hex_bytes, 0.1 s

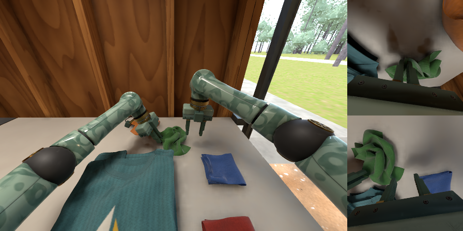R 87 313 424, -5 100 0, 100 5 -5, 46. L -67 374 452, 47 88 1, 29 -16 94, 9. Base. Head 0 29. Camera 1225, 0 48 88, 100 0 0

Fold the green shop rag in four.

7FD7E284580080A8DA941800800800800800800F32800800800800800
